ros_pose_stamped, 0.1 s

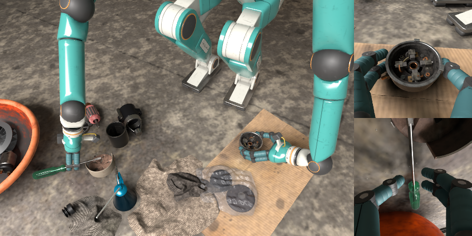R 641 -261 32, 31 -14 -94, 65 75 10, 27, tips 0 -23 145, 12 21 147, -12 21 146. L 248 234 27, -15 -89 -43, -98 17 -1, 80, tips 0 51 145, 12 -47 146, -12 -46 147. Camera 828 325 846, -51 -36 -78, -54 84 -4
right_pose: {position: {x: 0.6407, y: -0.2614, z: 0.0324}, orientation: {x: 0.351, y: 0.921, z: -0.011, w: 0.172}}
right_gripper: {position: 0.0268}
right_thumb: {thumb_x: 0.0000, thumb_y: -0.0226, thumb_z: 0.1454}
right_index: {index_x: 0.0115, index_y: 0.0213, index_z: 0.1466}
right_middle: {middle_x: -0.0115, middle_y: 0.0212, middle_z: 0.1464}
left_pose: {position: {x: 0.2480, y: 0.2337, z: 0.0266}, orientation: {x: 0.541, y: -0.650, z: 0.347, w: 0.405}}
left_gripper: {position: 0.0801}
left_thumb: {thumb_x: 0.0000, thumb_y: 0.0508, thumb_z: 0.1452}
left_index: {index_x: 0.0115, index_y: -0.0470, index_z: 0.1464}
left_middle: {middle_x: -0.0115, middle_y: -0.0459, middle_z: 0.1475}

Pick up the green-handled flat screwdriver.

right_pose: {position: {x: 0.6437, y: -0.2624, z: 0.0214}, orientation: {x: 0.350, y: 0.920, z: -0.011, w: 0.173}}
right_gripper: {position: 0.0272}
right_thumb: {thumb_x: 0.0000, thumb_y: -0.0234, thumb_z: 0.1455}
right_index: {index_x: 0.0115, index_y: 0.0220, index_z: 0.1467}
right_middle: {middle_x: -0.0115, middle_y: 0.0213, middle_z: 0.1464}
left_pose: {position: {x: 0.2482, y: 0.2338, z: 0.0266}, orientation: {x: 0.541, y: -0.650, z: 0.347, w: 0.405}}
left_gripper: {position: 0.1003}
left_thumb: {thumb_x: 0.0000, thumb_y: 0.0608, thumb_z: 0.1452}
left_index: {index_x: 0.0115, index_y: -0.0580, index_z: 0.1464}
left_middle: {middle_x: -0.0115, middle_y: -0.0578, middle_z: 0.1465}
